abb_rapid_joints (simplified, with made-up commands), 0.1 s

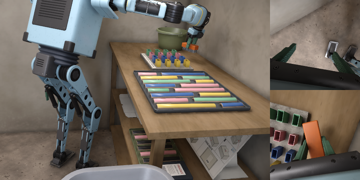R joints 78 78 -59 70 100 -83 -78, 454 -601 923, 10 25 -96, 92 -39 -1, 39. L joints 40 28 -115 48 -161 17 -86, 143 321 378, 1 0 -100, 1 -100 0, 110. Torso joints 448. Base. Camera -1175 -1042 1287, 82 41 -39, 47 -88 7
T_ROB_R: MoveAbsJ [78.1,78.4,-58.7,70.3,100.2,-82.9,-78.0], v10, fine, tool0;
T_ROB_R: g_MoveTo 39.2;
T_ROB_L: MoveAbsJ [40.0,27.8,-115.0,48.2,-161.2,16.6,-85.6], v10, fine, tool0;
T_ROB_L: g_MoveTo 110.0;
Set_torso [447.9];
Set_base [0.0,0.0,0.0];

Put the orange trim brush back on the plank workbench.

T_ROB_R: MoveAbsJ [84.2,67.8,-63.2,59.1,96.6,-83.2,-80.6], v500, fine, tool0;
T_ROB_R: g_MoveTo 29.2;
T_ROB_L: MoveAbsJ [39.9,27.9,-114.8,48.3,-161.4,16.7,-85.6], v10, fine, tool0;
Set_base [-0.2,0.2,0.0];
